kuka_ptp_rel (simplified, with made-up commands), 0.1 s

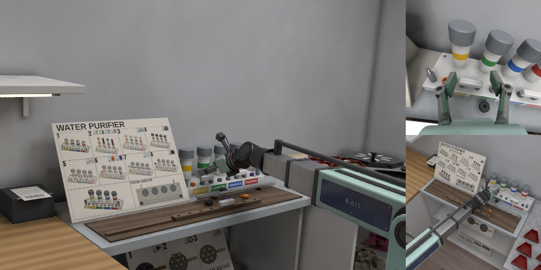R joints 12 90 104 104 25 -27 137, 911 -137 89, 91 1 -41, 11 -97 24, 69. Torso joints 546. Base. Camera -327 943 495, 75 -64 -17, -64 -77 6

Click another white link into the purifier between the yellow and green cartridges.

PTP_REL {A1 -0.21, A2 1.72, A3 4.2, A4 4.2, A5 -2.99, A6 -4.57, A7 -7.02}
